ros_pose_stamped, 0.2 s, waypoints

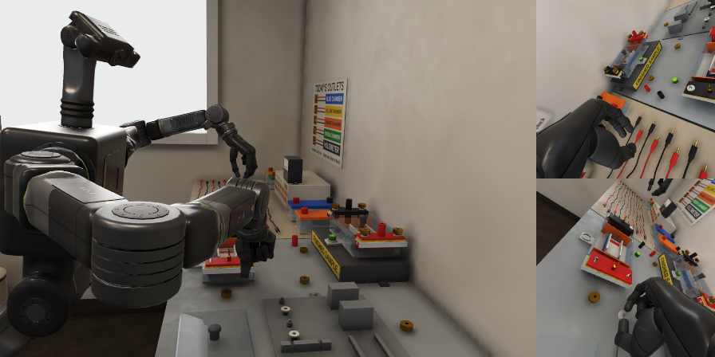R 396 -107 73, 0 0 -100, 26 96 0, 5, tips 18 32 107, 18 60 109, 7 45 64, -10 42 58, -22 41 52. L 417 431 192, 0 0 -100, -86 50 0, 15, tips 15 -32 124, 24 -62 126, 6 -62 125, -10 -40 66, -22 -39 60. Base. Camera 326 -903 442, 13 97 -19, 99 -13 3
right_pose: {position: {x: 0.3960, y: -0.1065, z: 0.0734}, orientation: {x: 0.133, y: 0.991, z: -0.002, w: 0.002}}
right_gripper: {position: 0.0052}
right_thumb: {thumb_x: 0.0176, thumb_y: 0.0319, thumb_z: 0.1070}
right_index: {index_x: 0.0183, index_y: 0.0595, index_z: 0.1085}
right_middle: {middle_x: 0.0065, middle_y: 0.0446, middle_z: 0.0640}
right_ring: {ring_x: -0.0097, ring_y: 0.0419, ring_z: 0.0576}
right_little: {little_x: -0.0217, little_y: 0.0412, little_z: 0.0519}
left_pose: {position: {x: 0.4172, y: 0.4310, z: 0.1921}, orientation: {x: -0.498, y: 0.867, z: 0.001, w: 0.001}}
left_gripper: {position: 0.0152}
left_thumb: {thumb_x: 0.0148, thumb_y: -0.0317, thumb_z: 0.1241}
left_index: {index_x: 0.0236, index_y: -0.0620, index_z: 0.1257}
left_middle: {middle_x: 0.0064, middle_y: -0.0618, middle_z: 0.1248}
left_ring: {ring_x: -0.0099, ring_y: -0.0398, ring_z: 0.0659}
left_little: {little_x: -0.0216, little_y: -0.0391, little_z: 0.0598}
base: {forward: 0.0000, left: 0.0000, turn_left: 0.000}

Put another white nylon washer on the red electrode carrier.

right_pose: {position: {x: 0.3619, y: -0.0633, z: 0.0876}, orientation: {x: 0.072, y: 0.997, z: -0.001, w: -0.002}}
right_gripper: {position: 0.0000}
right_thumb: {thumb_x: 0.0185, thumb_y: 0.0365, thumb_z: 0.1048}
right_index: {index_x: 0.0194, index_y: 0.0534, index_z: 0.1055}
right_middle: {middle_x: 0.0065, middle_y: 0.0447, middle_z: 0.0640}
right_ring: {ring_x: -0.0098, ring_y: 0.0421, ring_z: 0.0574}
right_little: {little_x: -0.0210, little_y: 0.0404, little_z: 0.0524}
left_pose: {position: {x: 0.4171, y: 0.4311, z: 0.1922}, orientation: {x: -0.498, y: 0.867, z: 0.001, w: 0.001}}
left_gripper: {position: 0.0153}
left_thumb: {thumb_x: 0.0148, thumb_y: -0.0318, thumb_z: 0.1240}
left_index: {index_x: 0.0235, index_y: -0.0624, index_z: 0.1253}
left_middle: {middle_x: 0.0063, middle_y: -0.0619, middle_z: 0.1248}
left_ring: {ring_x: -0.0099, ring_y: -0.0398, ring_z: 0.0658}
left_little: {little_x: -0.0213, little_y: -0.0394, little_z: 0.0591}
base: {forward: -0.0001, left: 0.0001, turn_left: 0.000}
